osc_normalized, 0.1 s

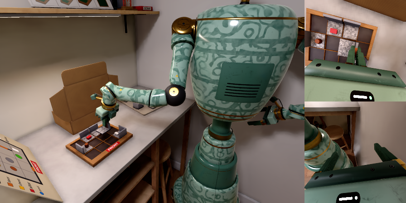R 112 -198 878, 55 65 -53, 83 -48 27, 110. L -135 609 908, 15 30 -94, 90 -43 1, 6. Base. Camera -834 234 1411, 88 16 -45, 17 -98 -1

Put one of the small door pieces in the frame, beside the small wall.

[0.000, 0.000, 0.000, 0.000, 0.000, 0.000, -1.00, -0.001, -0.002, -0.055, 0.000, 0.000, 0.000, 1.00, 0.000, 0.000, 0.000]
